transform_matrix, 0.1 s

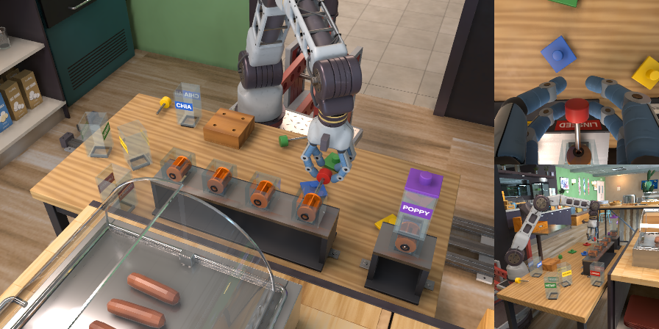R 732 413 130, -9 -2 -100, -12 99 -1, 22, tips 18 -19 147, 18 19 147, -18 21 147, -18 -21 147. Base. Camera 1538 699 865, -65 -40 -65, -52 86 -1
matrix: -0.989 -0.116 -0.095 0.732 -0.115 0.993 -0.017 0.413 0.096 -0.006 -0.995 0.130; gripper: 0.022; thumb: 0.018 -0.019 0.147; index: 0.018 0.019 0.147; middle: -0.018 0.021 0.147; ring: -0.018 -0.021 0.147
base: 0.000 0.000 0.000

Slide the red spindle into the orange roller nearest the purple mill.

matrix: -0.989 -0.116 -0.093 0.739 -0.115 0.993 -0.017 0.414 0.095 -0.006 -0.995 0.130; thumb: 0.018 -0.019 0.146; index: 0.018 0.019 0.146; middle: -0.018 -0.007 0.135; ring: -0.018 0.007 0.134
